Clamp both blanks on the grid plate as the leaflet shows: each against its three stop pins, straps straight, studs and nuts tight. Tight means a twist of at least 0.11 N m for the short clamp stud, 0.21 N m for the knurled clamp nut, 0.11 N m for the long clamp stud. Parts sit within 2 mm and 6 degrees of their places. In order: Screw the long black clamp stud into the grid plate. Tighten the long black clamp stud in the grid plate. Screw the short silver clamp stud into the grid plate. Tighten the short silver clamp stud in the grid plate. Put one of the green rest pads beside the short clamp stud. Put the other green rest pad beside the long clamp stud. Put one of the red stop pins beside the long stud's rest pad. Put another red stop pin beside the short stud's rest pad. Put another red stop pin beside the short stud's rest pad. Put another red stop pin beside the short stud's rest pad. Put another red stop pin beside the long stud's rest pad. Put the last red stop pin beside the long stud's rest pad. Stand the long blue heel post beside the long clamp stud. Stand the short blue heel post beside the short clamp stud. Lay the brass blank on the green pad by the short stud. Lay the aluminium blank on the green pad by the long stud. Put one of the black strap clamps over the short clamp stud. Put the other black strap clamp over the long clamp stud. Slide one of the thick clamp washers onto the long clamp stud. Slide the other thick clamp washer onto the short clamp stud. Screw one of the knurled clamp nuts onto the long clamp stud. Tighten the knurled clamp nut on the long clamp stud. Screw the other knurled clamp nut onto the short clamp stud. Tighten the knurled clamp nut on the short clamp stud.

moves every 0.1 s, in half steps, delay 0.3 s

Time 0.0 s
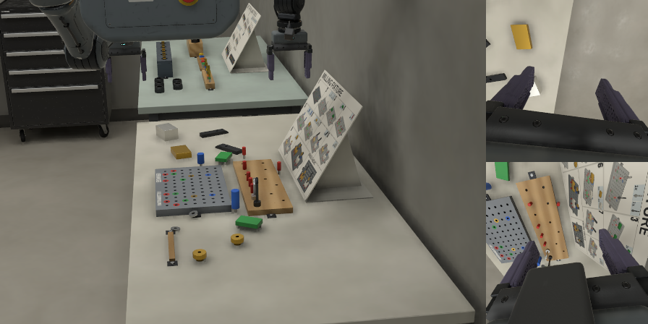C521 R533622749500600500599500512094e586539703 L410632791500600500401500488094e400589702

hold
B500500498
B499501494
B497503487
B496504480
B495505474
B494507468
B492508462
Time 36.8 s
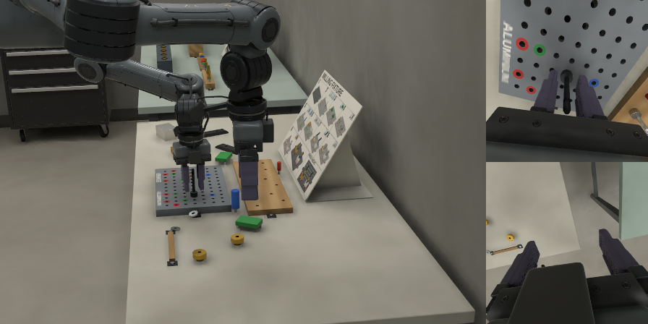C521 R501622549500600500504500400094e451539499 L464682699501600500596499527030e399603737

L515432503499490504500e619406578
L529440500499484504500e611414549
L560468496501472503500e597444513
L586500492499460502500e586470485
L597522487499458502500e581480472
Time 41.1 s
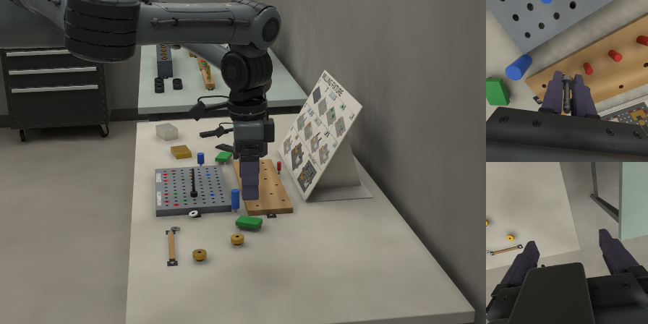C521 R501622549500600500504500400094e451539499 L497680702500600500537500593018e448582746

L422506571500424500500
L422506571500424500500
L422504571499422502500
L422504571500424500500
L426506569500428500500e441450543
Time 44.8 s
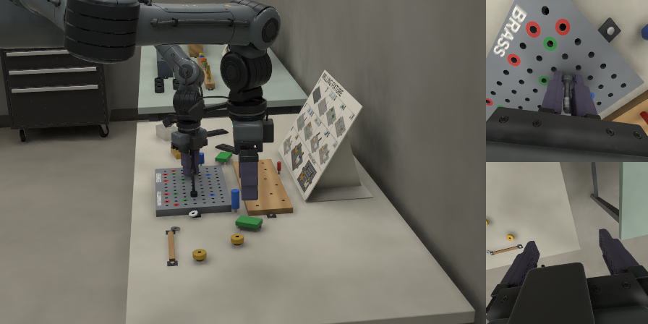C521 R501622549500600500504500400094e451539499 L460689737500600500595500532018e419566771

L500504500500612500500
L500504500500612500500e517492499
L500504500500612500500
L500504500500612500500
L500504500500612500500
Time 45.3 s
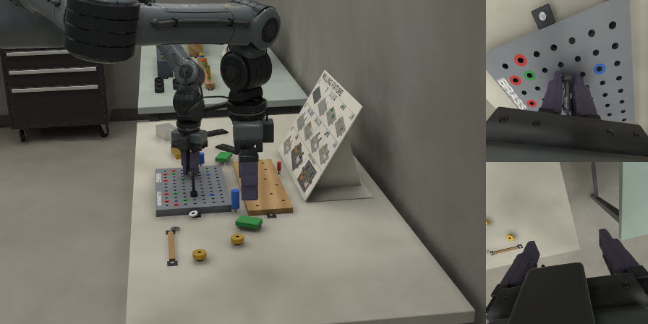C521 R501622549500600500504500400094e451538499 L460689737500600500581500441018e422564771

L500504500500612500500
L500504500500612500500
L500504500500612500500
L500504500500612500500
L500504500500612500500
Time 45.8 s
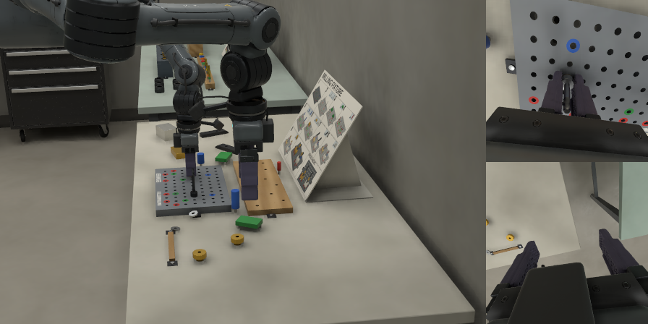C521 R501622549500600500504500400094e451538499 L460689737500600500478500403018e425562771

L500502500500610500500e518492498
L500502500500610500500
L500502500500604500500
L500502500500566500500
hold
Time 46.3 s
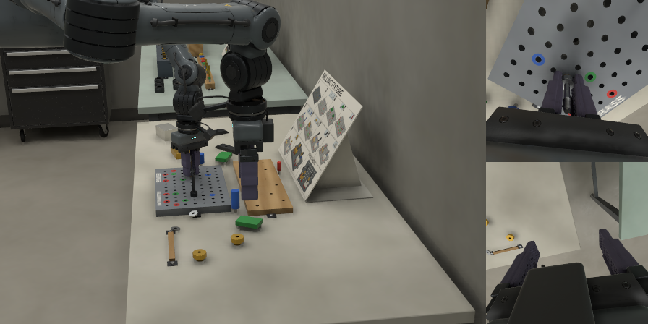C521 R501622549500600500504500400094e451538499 L460689737500600500404500471018e429560771

hold
hold
L500502500500500500514
L500502500500500500512
hold
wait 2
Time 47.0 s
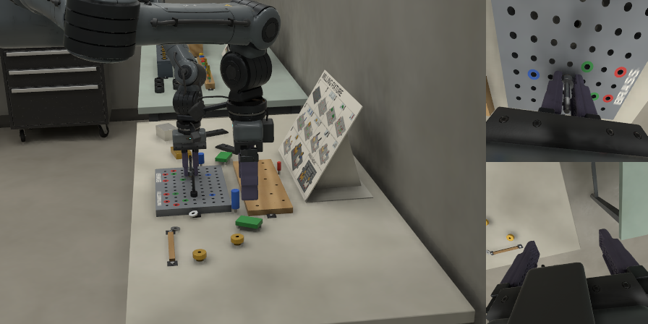C521 R501622549500600500504500400094e451538499 L460689737500600500400500490018e429560771

hold
L500500500500472500500
L500500500500426500500
L499500502500394500500
L499500502500384500500
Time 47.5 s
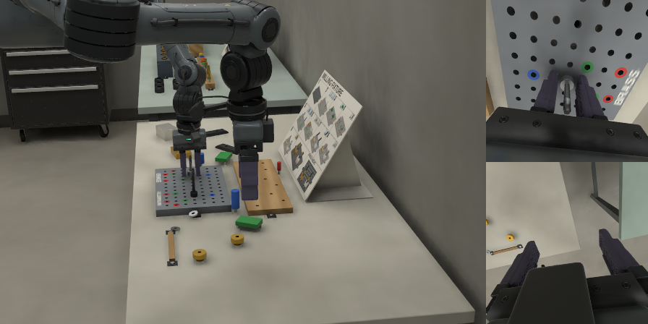C521 R501622549500600500504500400094e451538499 L460690736500600500402500481030e429560771

L500500500500384500500
L500500500500384500500
L500500500500384500500e494504501
L500500500500384500500
L501500498500384500500
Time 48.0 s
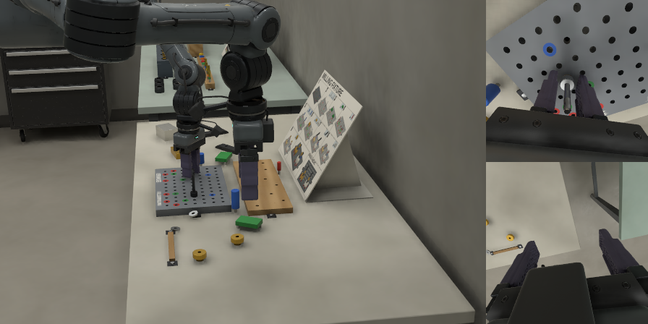C521 R501622549500600500504500400094e451538499 L460690737500600500480500402030e425562771

L498500499500384500500
L500500500500384500500
L502500501500384500500
L500500500500384500500
L498500499500384500500
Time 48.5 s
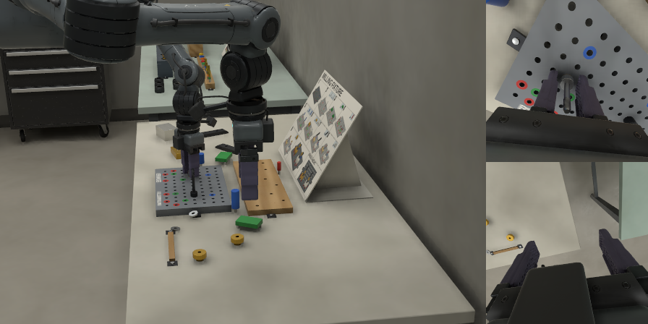C521 R501622549500600500504500400094e451539499 L460690737500600500572500431030e422564771

L500500500499384502500
L500500500499384502500e494506498
L500500500500384500500
L501500498500384500500
L498500499500384500500
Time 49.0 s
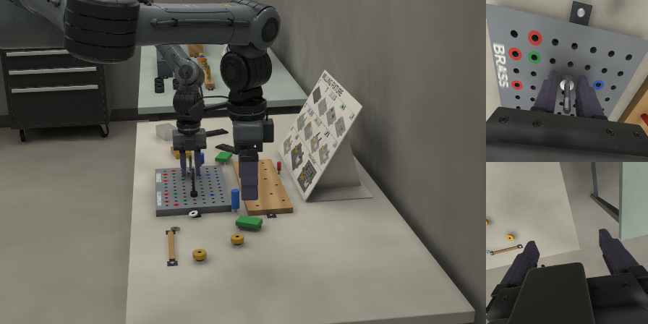C521 R501622549500600500504500400094e451539499 L460689737500600500590500545030e419566771

L500500500502384501500
L500500500500384500500
L502500501500384500500e492506497
L499500502500412500470
L502500501500458500500
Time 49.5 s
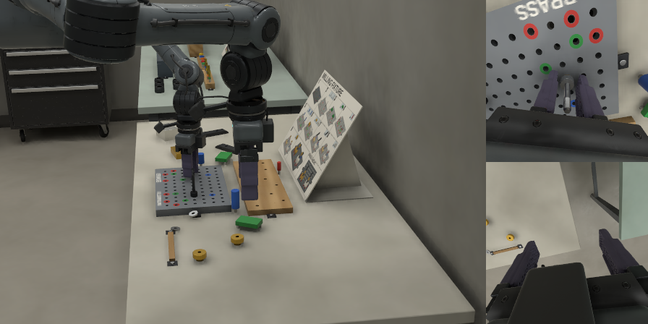C521 R501622549500600500504500400094e451539499 L460689737500600500510500599030e415569770

L498500499
hold
L500500500500500500500
hold
L500500500500526500500
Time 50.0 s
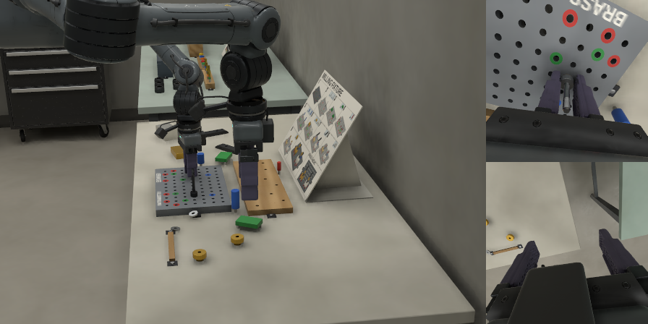C521 R501622549500600500504500400094e451539499 L460689737500600500470500595018e415569770

L500500500500574500500
L500500500500606500500
L500500500500616500500
L500500500500616500500
L500500500500616500500
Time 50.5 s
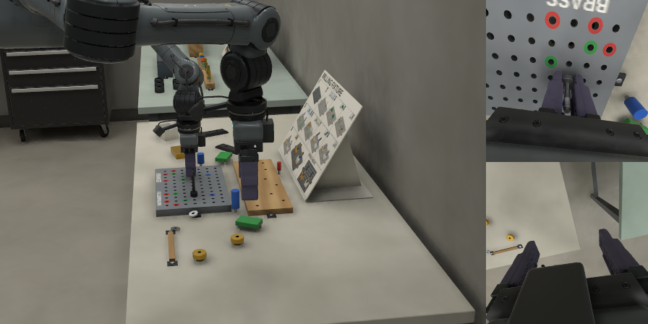C521 R501622549500600500504500400094e451539499 L460689737500600500528500596017e416568770

L500500500500616500500
L500500500500618500500e517488504
L500500500500616500500
L500500500500616500500
L500500500500616500500
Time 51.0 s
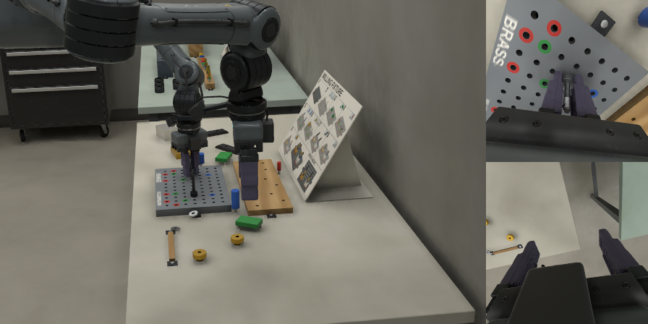C521 R501622549500600500504500400094e451539499 L460690737500600500596500527017e420566771

L500500500500616500500
L500500500500616500500
L500500500500616500500
L500500500500616500500
L500500500500616500500e517490499
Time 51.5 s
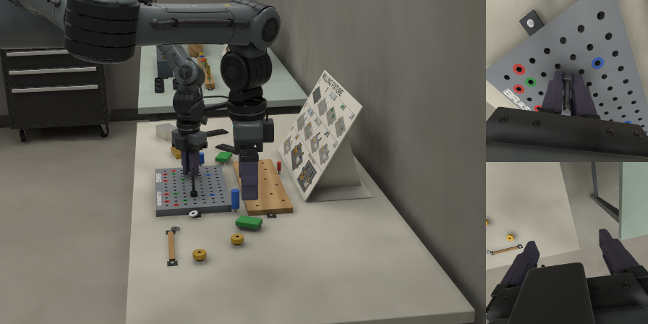C521 R501622549500600500504500400094e451539499 L460690737500600500567500426017e423564771

L500500500500618500500
L500500500500616500500
L500500500500616500500
L500500500500616500500
L500500500500616500500
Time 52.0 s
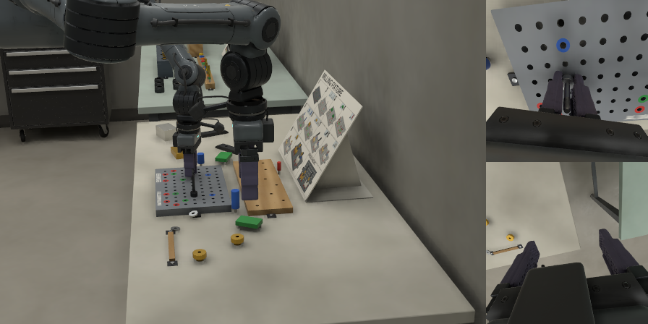C521 R501622549500600500504500400094e451539499 L460690737500600500463500407017e426562771

L500500500500618500500
L500500500500590500500
L500500500500542500500
hold
hold
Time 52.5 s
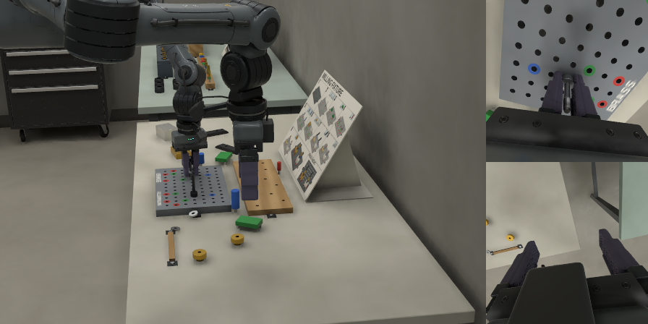C521 R501622549500600500504500400094e451539499 L460690737500600500401500488017e429560771

L500500500500500500514
L500500500500500500513
hold
hold
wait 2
L500500500500492500500
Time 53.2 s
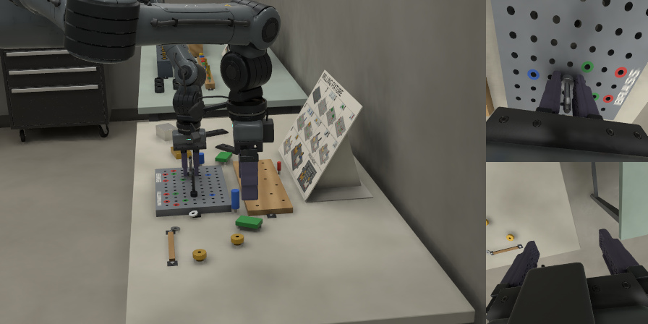C521 R501622549500600500504500400094e451539499 L460690737500600500401500490031e429560771

L500500500500450500500
L499500502500406500500e496504499
L499500502500388500500
L502500501500384500500
L500500500500384500500
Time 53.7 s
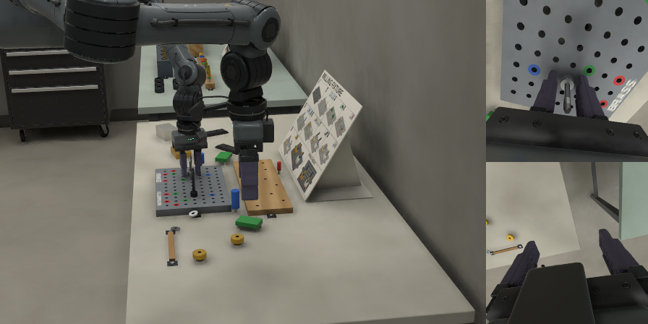C521 R501622549500600500504500400094e451539499 L460690737500600500411500454030e428560771

L501500498500384500500
L499500497500384500500
L500500500500384500500
L500500500500384500500
L500500500500384500500
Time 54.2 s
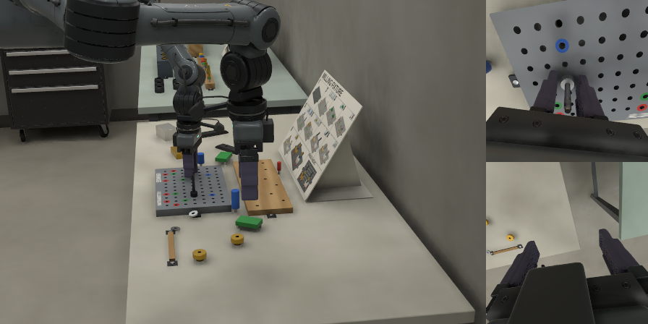C521 R501622549500600500504500400094e451539499 L460690737500600500502500400030e425563771

L500500500500384500500e493504500
L500500500500382500500
L503500499500384500500
L498500499499384502500
L498500499500384500500
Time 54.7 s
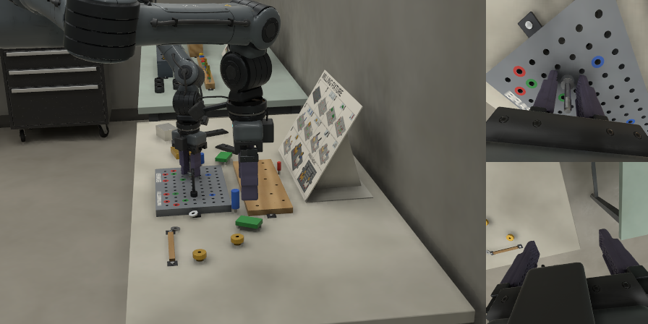C521 R501622549500600500504500400094e451539499 L460690737500600500595500469030e422564771

L500500500500384500500
L500500500500384500500
L502500501500384500500e494506498
L500500500500384500500
L500500500499384502500
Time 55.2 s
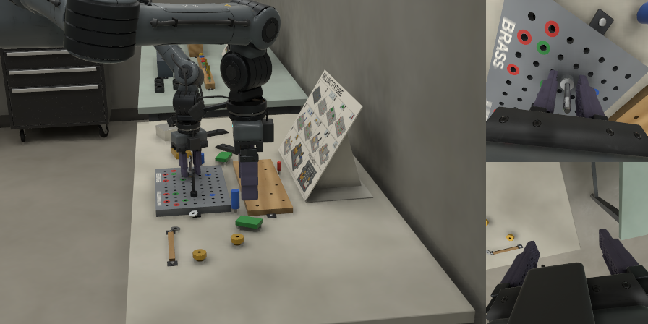C521 R501622549500600500504500400094e451539499 L460690737500600500570500571030e418567771

L498500499499384502500
L500500500500392500470
L500500500500432500500
hold
hold
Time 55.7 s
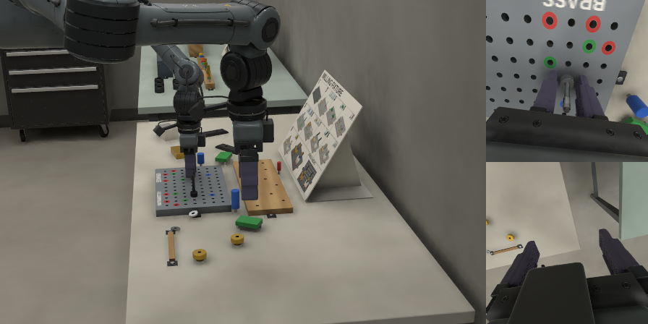C521 R501622549500600500504500400094e451539499 L460690737500600500474500597030e415569770

hold
hold
L502500501500508500500
L502500501500550500500
L502500501500594500500
L502500501500612500500
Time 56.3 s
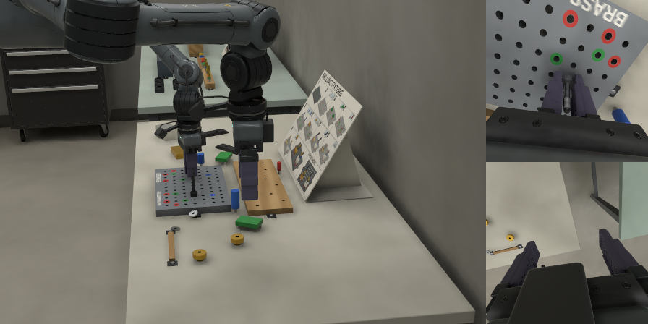C521 R501622549500600500504500400094e451539499 L460690737500600500472500596017e414569770

L502500501500616500500e517488504
L500500500500616500500
L500500500498616499500
L500500500498616499500
L500500500500616500500
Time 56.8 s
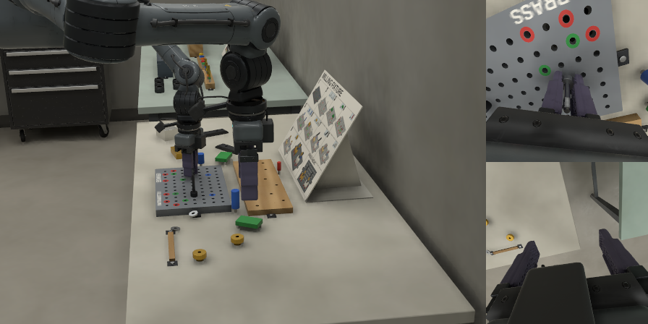C521 R501622549500600500504500400094e451539499 L460690737500600500559500581017e418567770

L500500500500616500500
L500500500500616500500e516490501
L500500500500616500500
L500500500500618500500
L500500500500616500500
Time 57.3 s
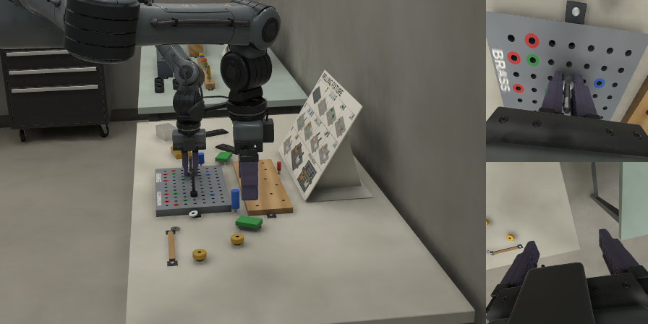C521 R501622549500600500504500400094e451539499 L460690737500600500599500483017e421565771

L500500500500616500500
L500500500500616500500
L500500500500616500500
L500500500500616500500e517490499
L500500500500616500500
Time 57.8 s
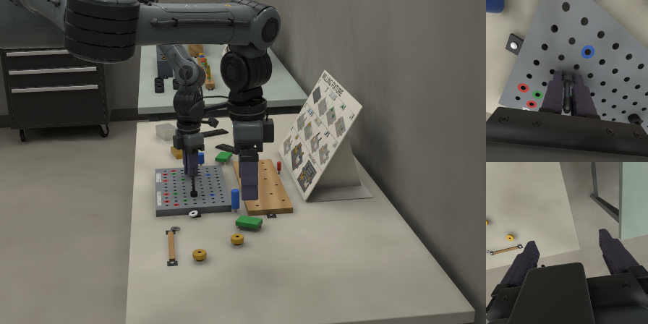C521 R501622549500600500504500400094e451539499 L460690737500600500517500402018e424563771

L500500500500618500500
L500500500500616500500
L499500502500616500500
L499500502500608500500
L499500502500566500500
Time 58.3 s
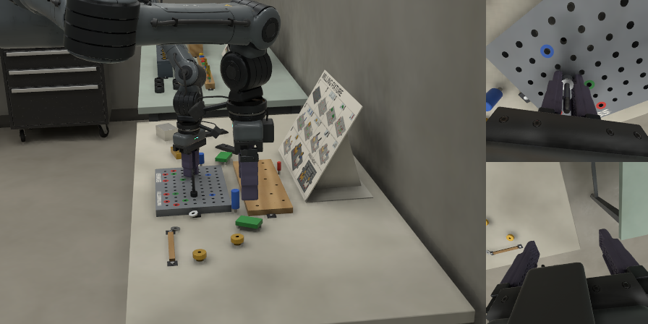C521 R501622549500600500504500400094e451539499 L460690737500600500426500433018e428561771

L500500500500524500500
hold
hold
L499500502500498500515
L499500502500498500512
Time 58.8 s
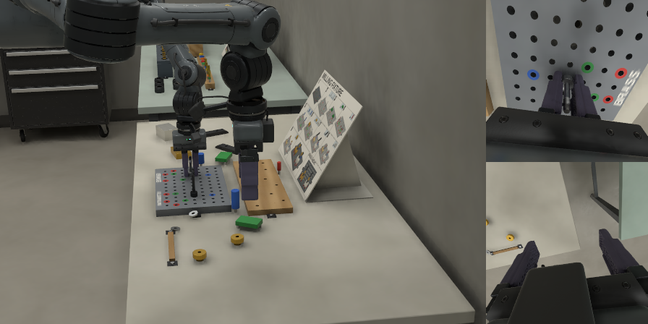C521 R501622549500600500504500400094e451539499 L460690736500600500400500490018e429560771

hold
hold
hold
hold
L501500498500492500500
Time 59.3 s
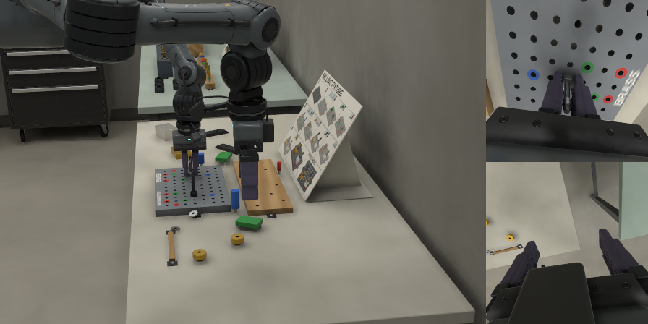C521 R501622549500600500504500400094e451538499 L460690737500600500401500489030e429560771

L501500498500452500500
L500500500500408500500
L499500502500388500500
L500500500500384500500e493504500
L501500498500384500500
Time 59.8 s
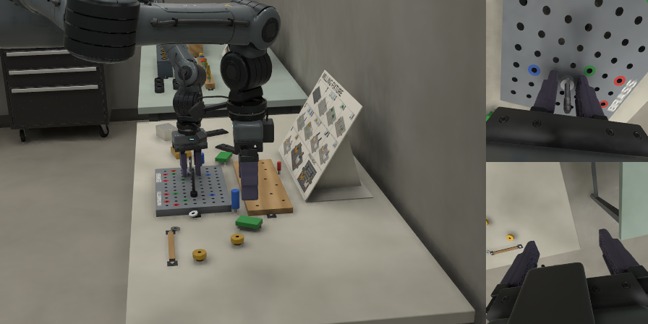C521 R501622549500600500504500400094e451538499 L460690737500600500417500445030e428561771

L501500498500384500500
L500500500500382500500
L500500500500384500500
L500500500500384500500
L500500500500384500500
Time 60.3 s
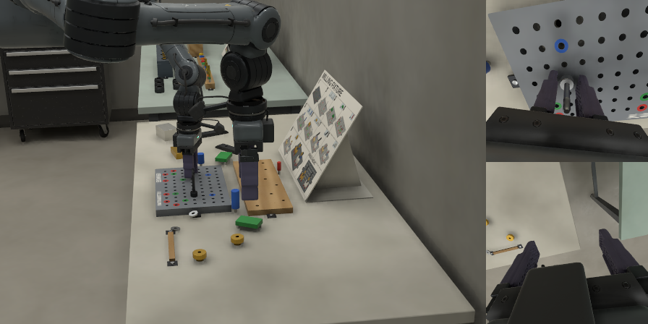C521 R501622549500600500504500400094e451538499 L460690737500600500502500400030e425563771

L500500500500384500500
L500500500500384500500e493504500
L500500500500384500500
L500500500500384500500
L498502499500384500500
